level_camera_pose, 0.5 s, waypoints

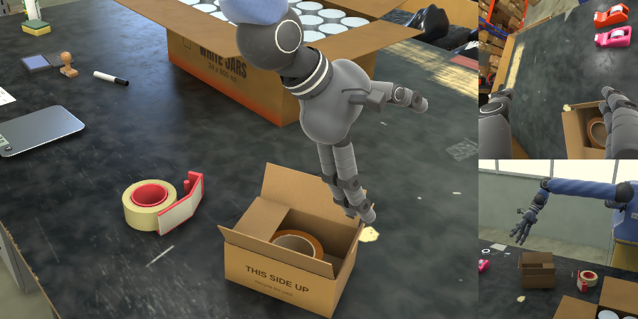R 210 407 606, 66 73 17, -52 61 -60, 152, tips 0 -92 177, 15 90 178, -15 90 178. Camera 705, 0 57 83, 100 0 0
R553602401566573517448561440152t500500500i500500500m500500500

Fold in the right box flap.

R570613413562571534450569449152
